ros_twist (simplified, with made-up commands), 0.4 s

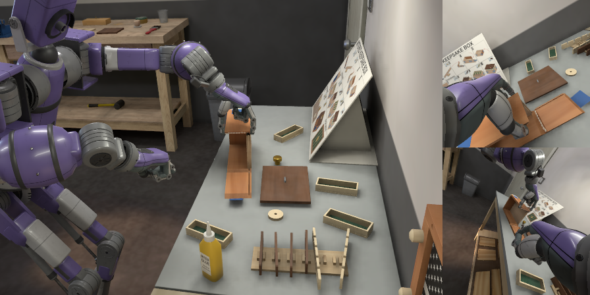R 484 -237 972, 9 16 -98, 49 85 18, 0, tips 32 78 95, 29 110 122, 6 40 64, -10 37 59. L 626 44 993, 1 -9 -100, -99 -16 1, 46, tips 14 -6 124, 15 -88 125, 6 -45 62, -10 -43 56. Base. Camera 844 -1026 1507, -22 86 -46, 98 21 -6

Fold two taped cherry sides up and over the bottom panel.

right_twist: {linear: {x: 0.000, y: 0.000, z: 0.000}, angular: {x: 0.00, y: 0.00, z: 0.00}}
right_gripper: {position: 0.000}
right_thumb: {thumb_x: 0.000, thumb_y: 0.000, thumb_z: 0.000}
right_index: {index_x: 0.000, index_y: 0.000, index_z: 0.000}
right_middle: {middle_x: 0.000, middle_y: 0.000, middle_z: 0.000}
right_ring: {ring_x: 0.000, ring_y: 0.000, ring_z: 0.000}
left_twist: {linear: {x: 0.000, y: -0.001, z: -0.008}, angular: {x: 0.01, y: 0.02, z: -0.02}}
left_gripper: {position: 0.031}
left_thumb: {thumb_x: 0.000, thumb_y: 0.000, thumb_z: 0.000}
left_index: {index_x: 0.000, index_y: 0.000, index_z: 0.000}
left_middle: {middle_x: 0.000, middle_y: 0.000, middle_z: 0.000}
left_ring: {ring_x: 0.000, ring_y: 0.000, ring_z: 0.000}
cmd_vel: {linear: {x: 0.000, y: 0.000}, angular: {z: 0.000}}
